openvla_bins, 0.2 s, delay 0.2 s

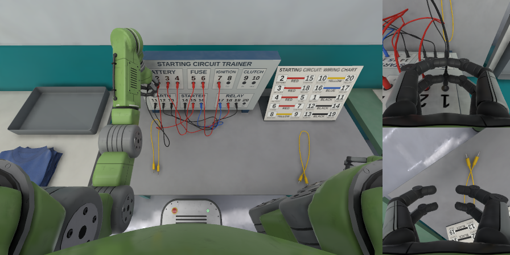R 641 181 611, 3 44 90, -88 -42 24, 32, tips 19 -24 131, 18 24 131, -18 24 131, -18 -24 131. L -201 -160 718, 0 42 91, -100 0 0, 0, tips 18 7 131, 18 -5 131, -18 -11 130, -18 11 130. Base. Head 0 60. Camera 1601, 0 -50 -87

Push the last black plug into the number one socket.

128 128 128 128 128 128 66 128 128 128 128 128 128 128 128 128 128 128 128 128 128 128 128 128 128 0 128 128 128 128 128 128 128 128 128 128 128 128 128 128 128 128 128
